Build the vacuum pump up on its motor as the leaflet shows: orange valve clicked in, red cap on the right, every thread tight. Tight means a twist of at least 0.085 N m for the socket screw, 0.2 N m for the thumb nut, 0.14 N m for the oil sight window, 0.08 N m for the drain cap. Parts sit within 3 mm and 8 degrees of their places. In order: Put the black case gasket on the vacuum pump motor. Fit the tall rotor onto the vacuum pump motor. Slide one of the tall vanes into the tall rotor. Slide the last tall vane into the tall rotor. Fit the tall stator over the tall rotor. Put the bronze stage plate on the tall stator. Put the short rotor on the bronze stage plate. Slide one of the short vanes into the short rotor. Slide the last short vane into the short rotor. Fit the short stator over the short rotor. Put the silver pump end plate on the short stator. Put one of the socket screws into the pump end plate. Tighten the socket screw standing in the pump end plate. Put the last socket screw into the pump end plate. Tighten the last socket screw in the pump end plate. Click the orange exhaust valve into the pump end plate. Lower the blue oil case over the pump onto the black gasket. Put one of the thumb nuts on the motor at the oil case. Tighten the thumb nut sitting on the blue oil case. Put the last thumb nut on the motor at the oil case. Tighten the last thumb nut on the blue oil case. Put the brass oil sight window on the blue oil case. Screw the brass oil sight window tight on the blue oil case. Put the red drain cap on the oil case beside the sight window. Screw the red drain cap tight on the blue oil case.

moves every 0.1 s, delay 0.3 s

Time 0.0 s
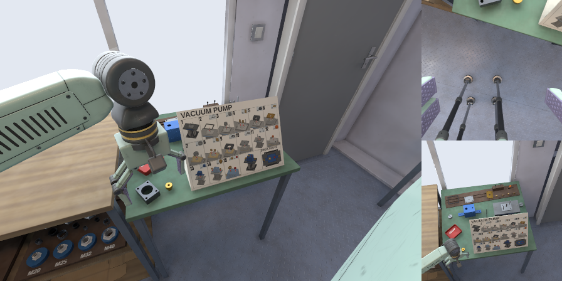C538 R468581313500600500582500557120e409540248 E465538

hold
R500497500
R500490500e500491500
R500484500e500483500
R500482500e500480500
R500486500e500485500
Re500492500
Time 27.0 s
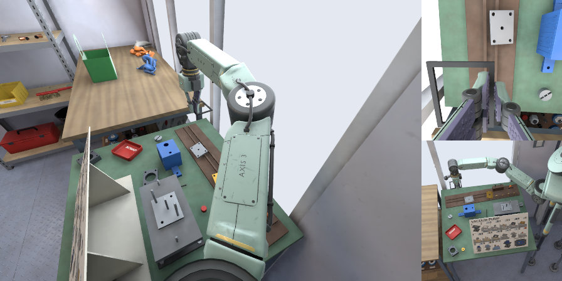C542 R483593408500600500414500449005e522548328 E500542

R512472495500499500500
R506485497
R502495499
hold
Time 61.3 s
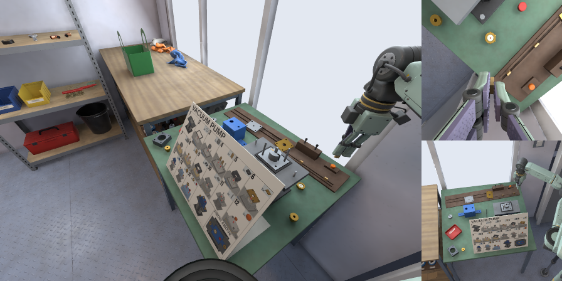C542 R599588339500600501530499595004e583542252 E500542

R505482477499539500500e498497484
R505482478500538500500e500501485
R504486482500531500500e500501488
R503490486499523500500e500501492
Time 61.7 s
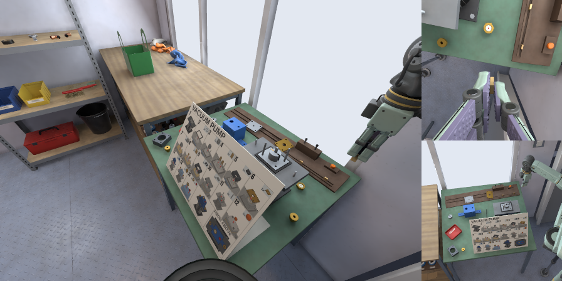C542 R601580329500600500578500563004e583542244 E500542

R501494493499512500500e501502497
Re501502500
R500500500500501500500
hold
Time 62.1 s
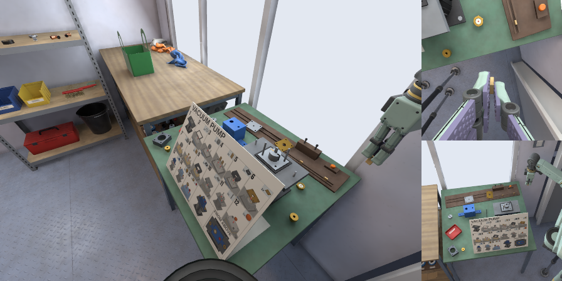C542 R602575322500600500596500527004e583542238 E500542

hold
hold
Re503507502
Re505512504
hold
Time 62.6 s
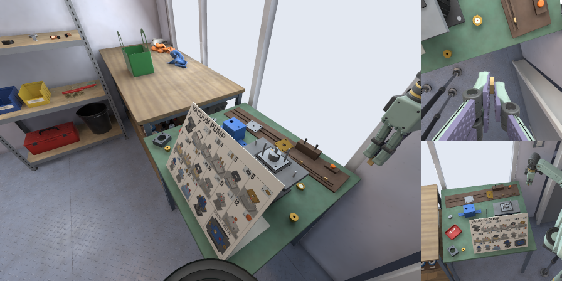C542 R602575322500600500597500525004e583542238 E500542

hold
hold
B500500503
B499501514
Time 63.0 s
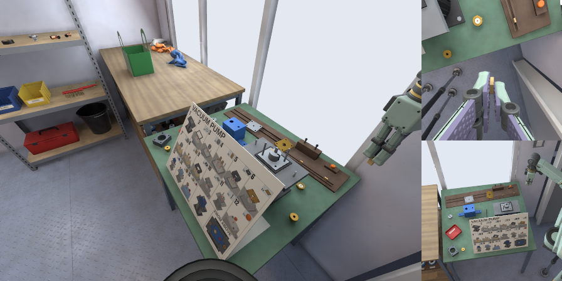C542 R602575322500600500597500525004e585545239 E500542

B498503530
B497504547
B496505559
B495506564
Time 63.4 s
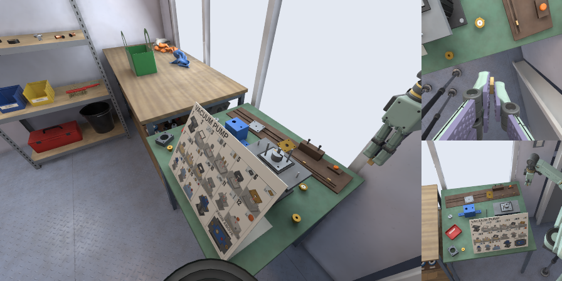C542 R602575322500600500597500525004e585545238 E500542

B495506564
B496505555
R501500500 B497503543
B499502527
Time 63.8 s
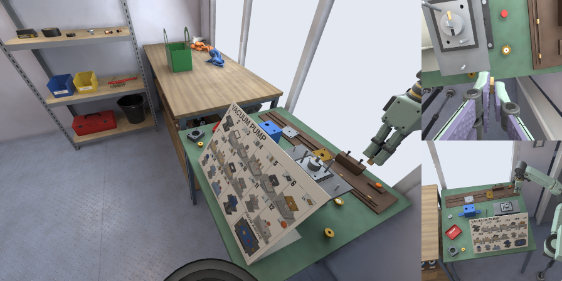C542 R602575322500600500597500525004e586545237 E500542

hold
hold
hold
hold
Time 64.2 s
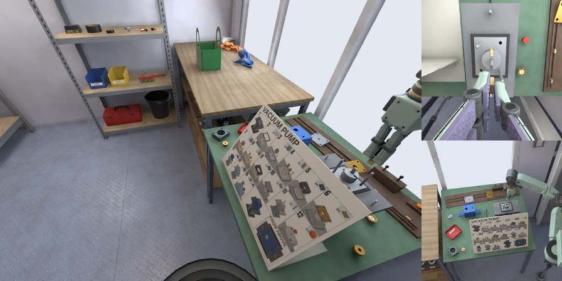C542 R602575322501600500597499525004e585545239 E500542

hold
R500512501e498495495
R500524501e498497492
R500530500
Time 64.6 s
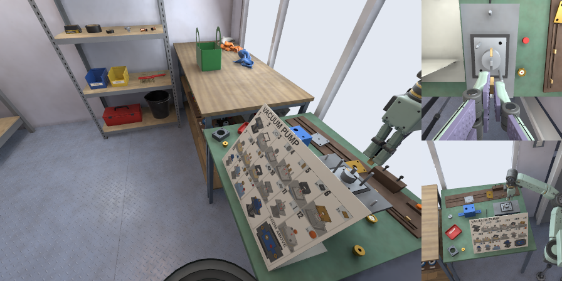C542 R602575322500600500597500525004e585545239 E500542

R499527500
R500517500
R500506500
hold
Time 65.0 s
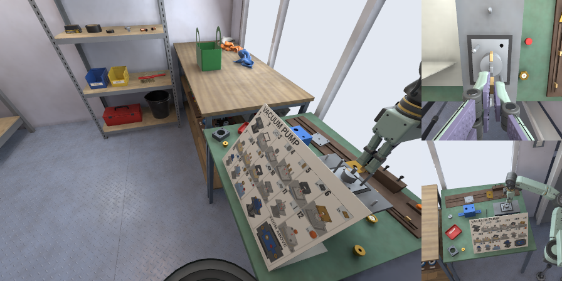C542 R602584322500600500597500525004e584545237 E500542

hold
R500503499500499500500
R500507499500498500500
R500508499
R500507500
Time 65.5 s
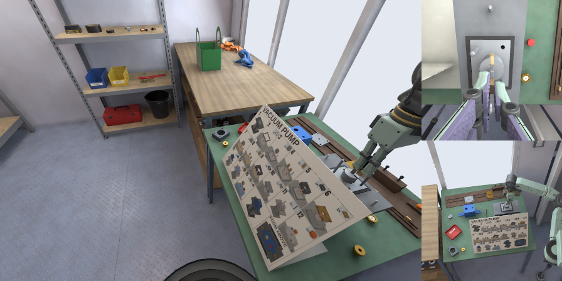C542 R602587322500600500597500525004e585547236 E500542

hold
hold
hold
R500505500
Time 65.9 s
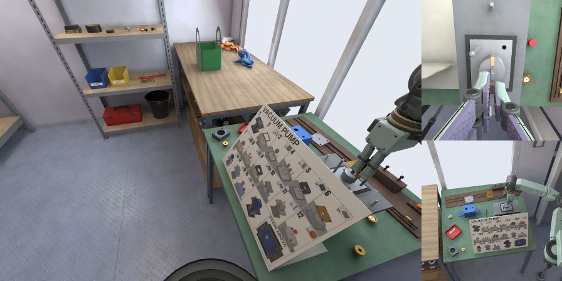C542 R602590322500600500596500527004e585549235 E500542

R500511501
R500512501
R500508501
hold
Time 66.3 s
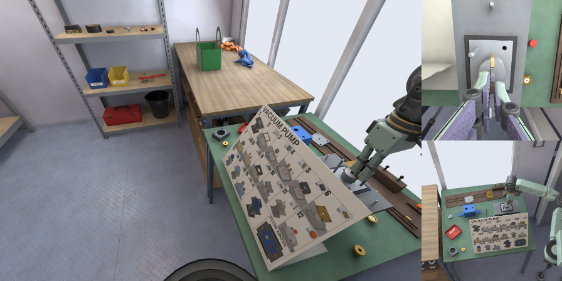C542 R602591322500600500596500527004e586549235 E500542

hold
hold
R500500500500500500510
R500500500500500500507
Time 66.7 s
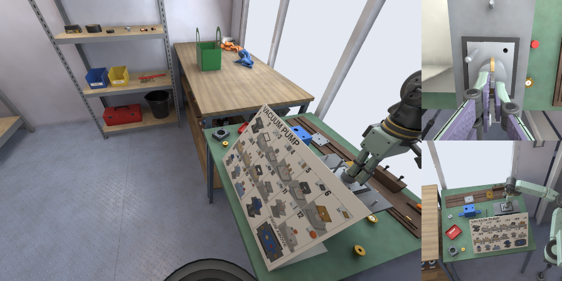C542 R602594322500600500596500527004e586551235 E500542

hold
hold
hold
hold
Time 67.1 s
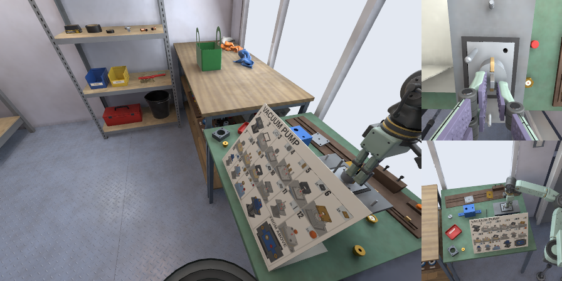C542 R602594322500600500596500527013e586551235 E500542

R500488500
R500476500
R499471500
R500474500
R500484500
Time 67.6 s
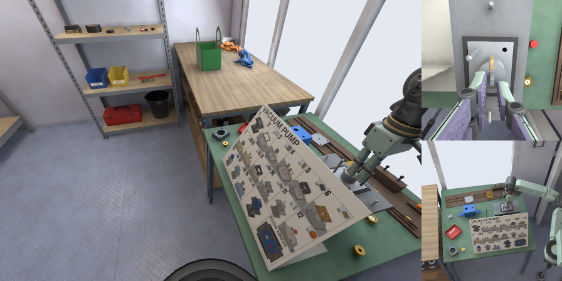C542 R602591322500600500596500527013e586550235 E500542

hold
hold
hold
hold
